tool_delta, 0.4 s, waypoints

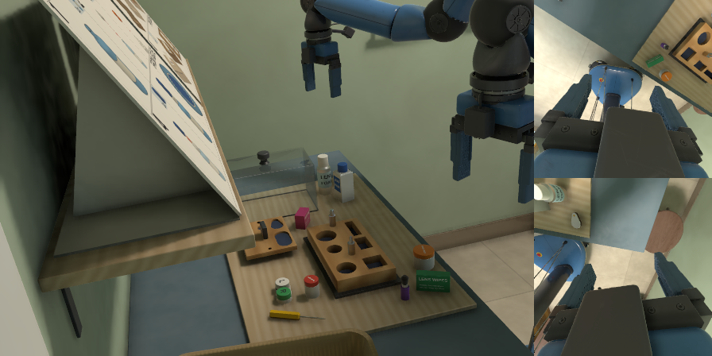R 99 394 1398, 0 100 0, -56 0 83, 94. L 274 353 691, 0 100 0, -56 0 83, 94. Base. Camera 1412, -5 41 91, 99 12 0

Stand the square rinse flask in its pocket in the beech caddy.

R501500501 L501500500 B562511492
